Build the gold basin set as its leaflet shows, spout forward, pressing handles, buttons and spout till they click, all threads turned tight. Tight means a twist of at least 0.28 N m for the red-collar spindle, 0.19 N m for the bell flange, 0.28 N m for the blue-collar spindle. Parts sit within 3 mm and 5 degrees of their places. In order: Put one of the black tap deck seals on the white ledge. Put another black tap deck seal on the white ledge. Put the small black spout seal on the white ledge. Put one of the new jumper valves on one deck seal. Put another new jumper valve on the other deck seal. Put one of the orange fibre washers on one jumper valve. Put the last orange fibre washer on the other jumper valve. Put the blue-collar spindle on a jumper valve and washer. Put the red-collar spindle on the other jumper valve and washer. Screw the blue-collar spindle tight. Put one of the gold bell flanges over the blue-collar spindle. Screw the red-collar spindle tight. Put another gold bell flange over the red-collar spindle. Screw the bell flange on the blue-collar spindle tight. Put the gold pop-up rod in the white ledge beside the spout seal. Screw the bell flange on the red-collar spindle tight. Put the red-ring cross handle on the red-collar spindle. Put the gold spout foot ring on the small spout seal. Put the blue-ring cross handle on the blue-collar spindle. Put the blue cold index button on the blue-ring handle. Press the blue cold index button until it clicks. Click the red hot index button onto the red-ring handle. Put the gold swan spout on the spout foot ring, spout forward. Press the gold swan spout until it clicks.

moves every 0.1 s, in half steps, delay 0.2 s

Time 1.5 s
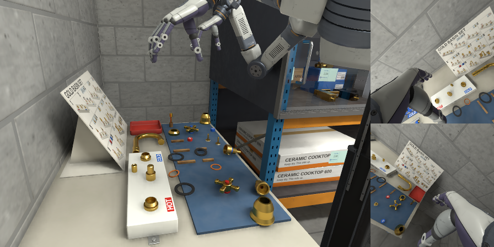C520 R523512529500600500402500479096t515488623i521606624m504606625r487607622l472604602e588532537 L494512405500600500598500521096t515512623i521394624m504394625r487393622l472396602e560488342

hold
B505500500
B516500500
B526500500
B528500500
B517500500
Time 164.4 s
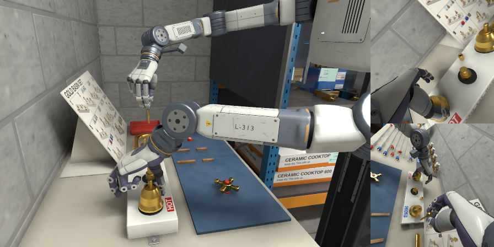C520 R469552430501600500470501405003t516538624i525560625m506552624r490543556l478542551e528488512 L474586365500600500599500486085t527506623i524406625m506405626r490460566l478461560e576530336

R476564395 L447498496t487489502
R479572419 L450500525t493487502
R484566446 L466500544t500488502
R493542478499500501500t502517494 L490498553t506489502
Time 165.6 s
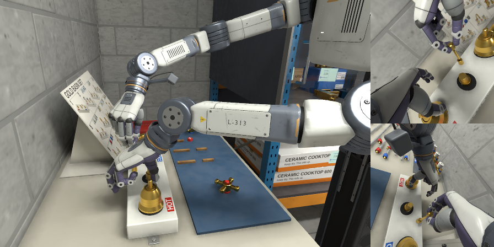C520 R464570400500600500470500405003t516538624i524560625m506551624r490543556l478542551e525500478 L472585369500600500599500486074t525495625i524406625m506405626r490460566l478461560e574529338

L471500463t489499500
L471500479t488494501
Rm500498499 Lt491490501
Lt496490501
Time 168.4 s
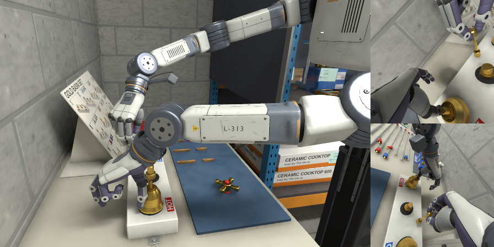C520 R463570400500600500470500405003t516538624i524560625m506551624r490543556l478542551e525500478 L468586357500600500599500486066t514492624i524412625m506410625r490460566l478461560e572526336

L539500538500470500500t501484499i500506500m500505499r500500497l501499498
L521502527500460500500t501477498i499510500m500508499l501500497
L506500511500458500500t501504500i500499500m500501500r500500501l500500501e503516521
L499500501500456500500t502509500i500497500r500500502
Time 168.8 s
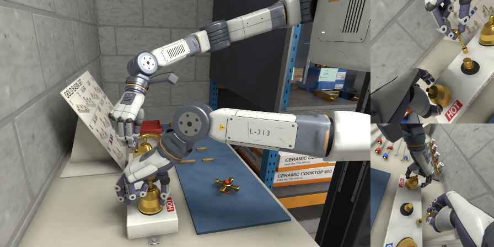C520 R464570400500600500470500405003t516538624i524560625m506552625r490543556l478542551e525500478 L479586362500600500600500496059t514488624i524415625m506414625r490460565l479461559e581533332

L494500500500456500500t502512500l500500502
L499502499501456499500t500505500
L500500500500458500500t500494500i500505500m500505500
L501500499499458499500t500493500
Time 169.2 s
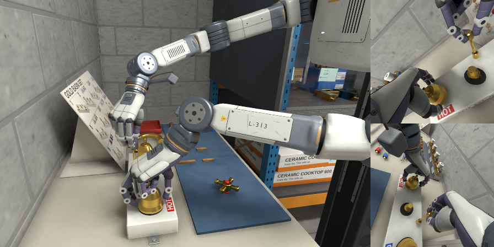C520 R464570400500600500470500405003t516538624i524560625m506552625r490543556l478542551e525500478 L480586363500600500597500525061t515492624i524416625m506415625r490460566l479461559e581536337

L500500500499458499500i500505500m500505500
L501500501500458500500t500495500i500505500m500505500
L503500503500460500500i500505500m500505500
L503500503500474500500t500496500i500505500m500505500
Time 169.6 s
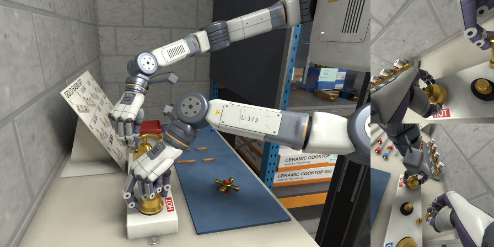C520 R464570400500600500470500405003t516538624i524560625m506552625r490543556l478542551e525500478 L480586363500600500586500552052t515487624i524420625m506420625r490460566l479461559e579537344

L501500501t500502500i500505500m500505500
Lt500501500i501500500m501500500
Lt500492499i500503499m500503499r500500499l500500499
Lt501483498i499507499m500507498r500500497l500500497
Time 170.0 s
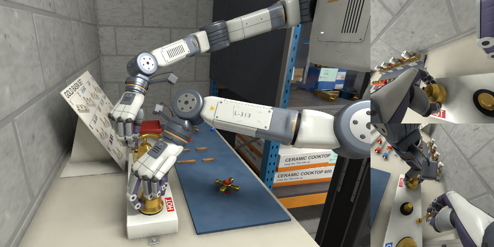C520 R463570400500600500470500405003t516538624i524560625m506552625r490543556l478542551e525500478 L480586363500600501574500567045t515484624i524425625m506424625r490460566l479461559e577538349

Lt501478496i498510498m499510497l501500497
Li499510498r500500497
Lt501479496i499512498m500512497r500500497l501499497
Lm500512497
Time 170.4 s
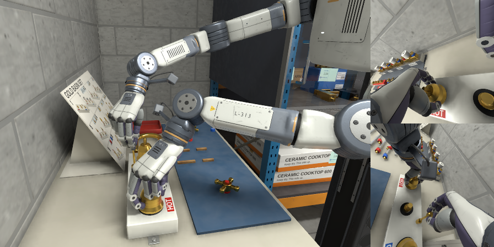C520 R464570400500600500470500405003t516538624i524560625m506552625r490543556l478542551e525500478 L481586363500600501575500567041t515482624i524426625m506425625r490460563l479461557e577538349

L500500500500504500500t502470491i498517496m500516495r500500497
L500500500500510500500t503467490i498518496m499517495r500500497l500500498
L500500500500518500500t503465489i498518495m499518494l500500498
L500500500500526500500r500499498
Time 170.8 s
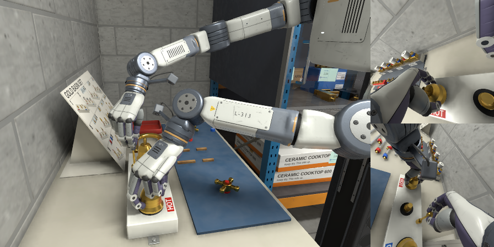C520 R463570400500600500470500405003t516538624i524560625m506552625r490543556l478542551e525500478 L481586363500600501575500566040t515482624i524427625m506426625r490460560l479460554e578538348

L500500500500534500500i498519495l500499499e511494467
L500500500500536500500r500499499l500499499
L500500500500536500500r499499499
L500500500500534500500
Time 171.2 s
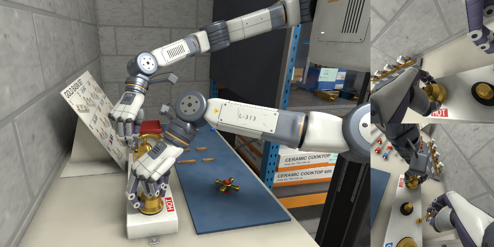C520 R463570400500600500470500405003t516538624i524560625m506552625r490543556l478542551e525500478 L481586363500600500586500550040t515481624i525427625m505426625r491459558l479460552e580537343

L500500500500534500500r499499499l500499499
Rt503516494m500498499 L500500500500536500500
L500500500500536500500
L500500500500536500500t502466489r500498499
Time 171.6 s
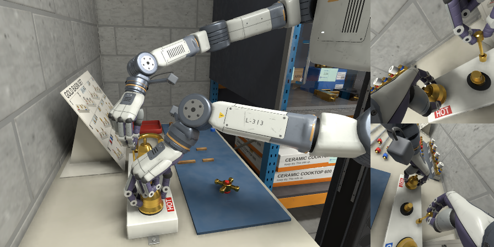C520 R464570400500600500470500405003t516538624i524560625m506552625r490543556l478542551e525500478 L481586363500600500596500528039t515481624i525427625m505426625r490458557l478459551e581536337

L500500500501534501500
L500500500501534501500
L500500500500534500500
L500500500500536500500
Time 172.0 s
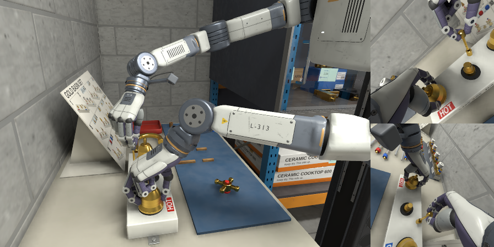C520 R464570400500600500470500405003t516538624i524560625m506551624r490543556l478542551e525500478 L481586363500600500600500507040t515481624i525427625m505427625r490457556l478458551e582534334

L500500500500536500500
L500500500500536500500
L500500500500534500500
L500500500501534501500
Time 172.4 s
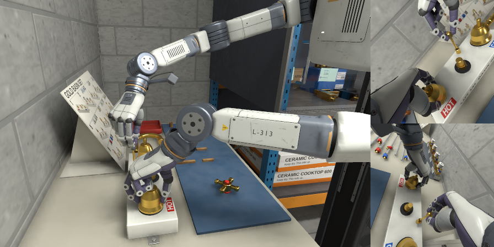C520 R464570400500600500470500405003t516538624i524560625m506551624r490543556l478542551e525500478 L481586363500600500599500483039t515481624i525427625m505426625r490457556l478458551e582531330

L500500500501536501500
L500500500500536500500
L499500499500536500500
L500500500500536500500
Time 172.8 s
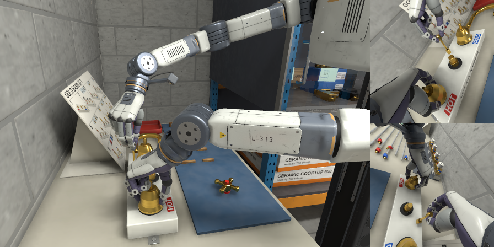C520 R464570400500600500470500405003t516538624i524560625m506551624r490543556l478542551e525500478 L481586363500600500592500461039t515481624i525427625m505426625r490457556l478458551e580529328

L500500500500536500500i497519495m501516495
L501500501500536500500
L501500501500532500500
L501500501500524500500t498465489
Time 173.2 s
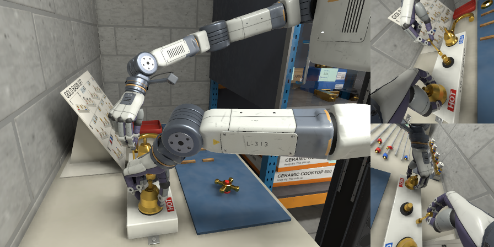C520 R463570400500600500470500405003t516538624i524560625m506551624r490543556l478542551e525500478 L480586363500600500578500438040t518482624i524427625m505427625r490457556l478458551e576525329

L501500501500516500500
Rt501516494 L500500500500500500500
Lt496465489
hold
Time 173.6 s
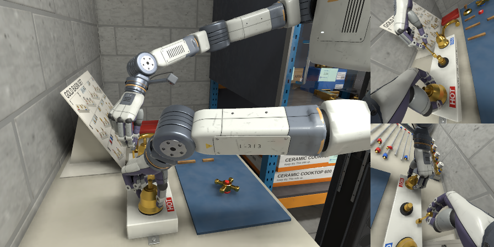C520 R463570400500600500470500405003t516538624i524560625m506551624r490543556l478542551e525500478 L480586363500600500569500428040t519482624i523427625m506427625r490457556l478458551e574525330

hold
Lt496465489
Lt496467490i498518496m500515495
Lt497484497i499509499m500507498
Lt500501500i500499500m500500501
L500500500t500502500i500498500m500498500
Lt500504500i500496500m500496500
Lt499511499i500489499m500489499r500502502l500501502
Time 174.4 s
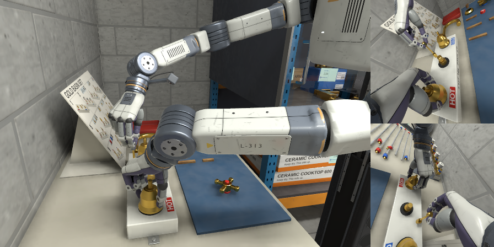C520 R464570400500600500470500405003t516538624i524560625m506552624r490543556l478542551e525500478 L480586363500600500571500430044t518484625i524425626m506425626r490457556l478458551e574525330

Lt498512500i500488500m500487500r500501504l500501503
Lt498507500i500493500m500492500r500502507l501502506
Lt498501500l500501504
Lr500500504l500500503
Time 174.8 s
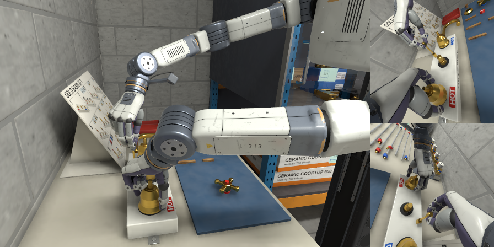C520 R464570400500600500470500405003t516538624i524560625m506552624r490543556l478542551e525500478 L480586363500600500571500429065t517494624i524414625m506414625r490458559l478459553e574525330

Lt499498500r500500502l500500502
Lr500500502
hold
Ll501500501
Lr500501501
L500488500
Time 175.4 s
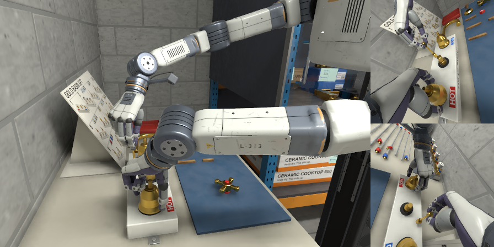C520 R464570400500600500470500405003t516538624i524560625m506552624r490543556l478542551e525500478 L480586363500600500571500429064t515493624i524414625m506413625r490459565l478460558e574525330

L500470500r500501501l500501501
L500456500
L501454499
L501466499
hold
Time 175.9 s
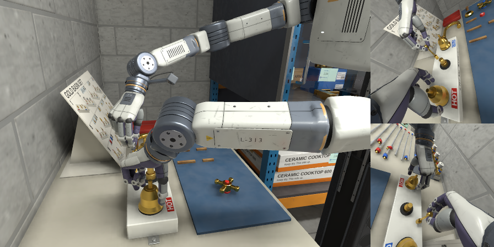C520 R463570400500600500470500405003t516538624i524560625m506552624r490543556l478542551e525500478 L480580363500600500571500429064t515493624i524414625m506413625r490460566l478461559e575523327

hold
hold
hold
Lt500502500i499496500m500507498
Lt499509501i496490501m499526488
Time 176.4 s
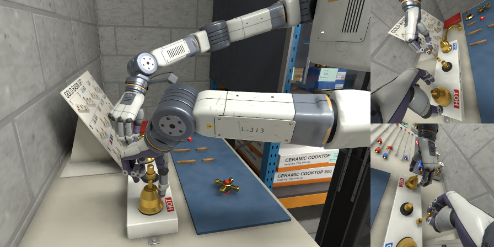C520 R463570400500600500470500405003t516538624i524560625m506552624r490543556l478542551e525500478 L480577363500600500571500429064t515493624i524414625m506413625r490460566l478461559e575522327

Lt500515500i494484500m499538469
Lt500516499i493485498m500534457
Lt500511498m501518466
Lm501505483
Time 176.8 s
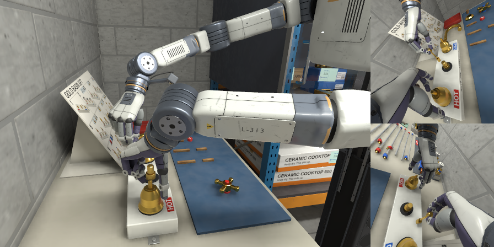C520 R464570400500600500470500405003t516538624i524560625m506552624r490543556l478542551e525500478 L481577363500600500571500429067t515507625i518398625m505452595r490460566l478461559e575522327

Lm501502493
Lm500500495
hold
Lm500499498
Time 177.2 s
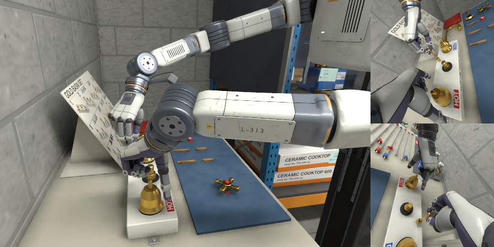C520 R464570400500600500470500405003t516538624i524560625m506552624r490543556l478542551e525500478 L481577363500600500571500429071t515512623i516394624m506457576r490460566l478461559e575522327

hold
R500500503497500500500 L507500504t500485502i499515502
R499502507493500502500 L523504513500504500500t500483502i499517502
R499508510492500503500 L542508522500508500500i500515501
R500514508495500503500 L557512529500514500500t500491500i500510500
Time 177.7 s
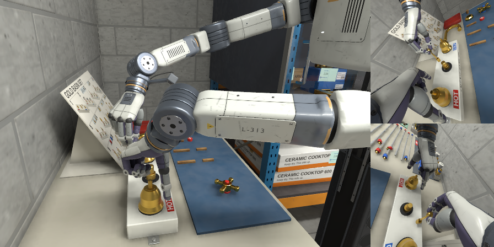C520 R463570400500600499470499405003t516538624i524560625m506552624r490543556l478542551e525500478 L481577364500600500571500429060t515505624i515403626m506456574r490460566l478461559e575523327

R503516503 L564512536500518500500t500491500i500510500
R500514500 L570514536500524500500t500489500i500510500
R499510499 L571514537500528500500t500490500i500505500
L570516536501530499500i500505500
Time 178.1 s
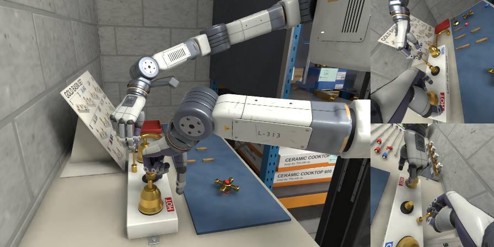C520 R463573401498600496470495405003t516538624i524560625m506552624r490543556l478542551e526503480 L494579371500600500561500421036t515489625i515420626m506456574r490460566l478461559e583527322

L569514540501530499500t501497499i501509499m500500499
L570514539501530499500i500503500m500500501
L570514539500530500500t500499500m500500501e522506487
L571514537500530500500m500500501
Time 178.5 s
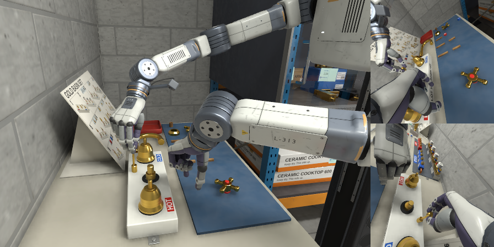C520 R463573401498600496470495405003t516538624i524560625m506552624r490543556l478542551e526503480 L506582377500600500546500411026t515482624i515427625m506457574r490460566l478461559e588529321

L570514536500526500500
L569514537501522499500
L561514533501518499500
L551512527501514499500
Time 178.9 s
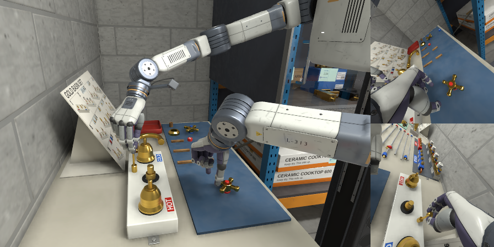C520 R463573401498600496470495405003t516538624i524560625m506552624r490543556l478542551e526503480 L522585386500600500527500404026t515482625i515425626m506457575r490460566l478461559e594531318

L534506519500508500500
L518504510
hold
L499500499
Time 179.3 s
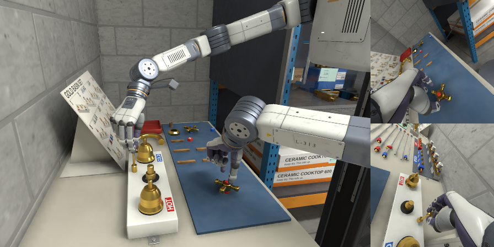C520 R463573401498600496470495405003t516538624i524560625m506552624r490543556l478542551e526503480 L529587390500600500521500402026t515482625i515425626m506457575r490460566l478461559e596532318

hold
hold
hold
R500502500
R500506500
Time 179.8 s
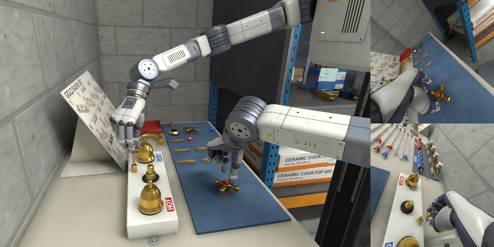C520 R463573401498600496470495405003t516538624i524560625m506552624r490543556l478542551e526503480 L529587390500600500521500402026t515482625i515425626m506457575r490460566l478461559e596532318

R501512499
R501514499
R500512500
R499508501t501512496i497487495
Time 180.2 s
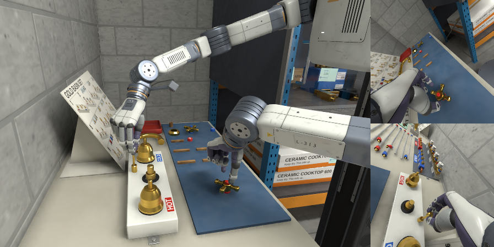C520 R463575401498600496470495405003t516538624i524560625m506552624r490543556l478542551e526504479 L529587390500600500521500402026t515482625i515425626m506457575r490460566l478461559e596532318

Rt500504499i499496499m500499500
R500502500t500499500i500501500m500501500
Rt500497500i500503500m500504500
Rt500495500i500505500m500506500
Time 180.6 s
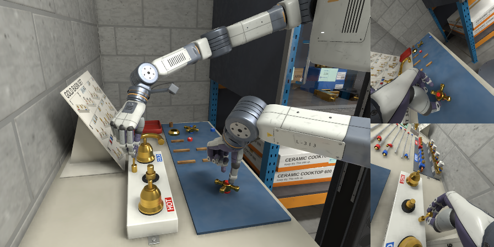C520 R463576401498600496470495405004t516537624i524561626m506551625r490543556l478542551e527505479 L529587390500600500521500402026t515482625i515425626m506457575r490460566l478461559e596532318

Rt500489499i500510499m500516500r500500503l501498503
Rt499491500i500507500m500513501r500499504l500499503
Rt499494500i500501500r500498507l501498505
Rr500499504l500499503
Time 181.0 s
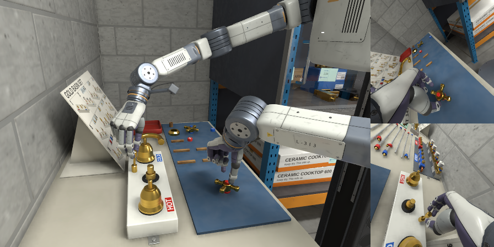C520 R463576401498600496470495405021t516530624i524569625m506562624r490542558l478541553e527505478 L529587390500600500521500402026t515482625i515425626m506457575r490460566l478461559e596532318

Rr500501503
Rr500500502l500500502
Rr500500502
hold
Rr500500502l500500502
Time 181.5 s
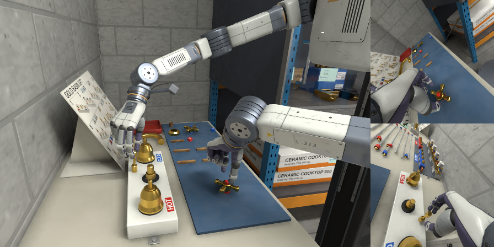C520 R463576401498600496470495405027t515526624i524568625m506568625r490541564l478540557e527505478 L529587390500600500521500402026t515482625i515425626m506457575r490460566l478461559e596532318

Rr500499501
Rr500499501
R502484507 L500502500
R507458519l501499500 L501504499
R513448549t500488500i500512500m500512500 L503514500
R526464585t500483500i500518500m500518500e502472606 L501526501
R532486612e517478622 L501534501
